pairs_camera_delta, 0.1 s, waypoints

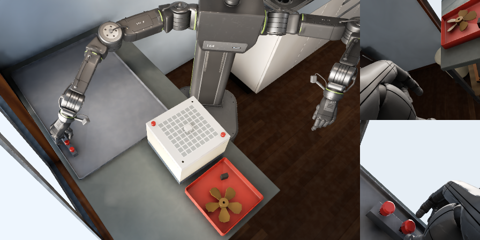R -463 81 1192, -5 52 85, -74 55 -38, 17, tips 12 19 104, 13 60 105, 6 37 62, -8 34 55, -18 33 50. L 509 10 1118, -5 53 85, 30 -80 52, 24, tips 12 -14 104, 12 -65 105, 6 -37 62, -8 -34 55, -18 -33 50. Base. Camera 1138, 5 -52 -85

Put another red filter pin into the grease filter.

R: position x=+1 y=+8 z=+8 rotation rx=+0.1 ry=-0.4 rz=-0.2 grip=-17 thumb thumb_x=+1 thumb_y=+12 thumb_z=-2 index index_x=+1 index_y=-14 index_z=-2 middle middle_x=+0 middle_y=+0 middle_z=-2 ring ring_x=+0 ring_y=+0 ring_z=-2 little little_x=-1 little_y=+0 little_z=-1 | L: position x=+1 y=+0 z=+0 grip=+1 thumb thumb_x=+0 thumb_y=+0 thumb_z=+0 index index_x=+0 index_y=-1 index_z=+0 middle middle_x=+0 middle_y=+0 middle_z=+0 ring ring_x=+0 ring_y=+0 ring_z=+0 little little_x=+0 little_y=+0 little_z=+0 | base forward=+0 left=+0 turn_left=+0.0
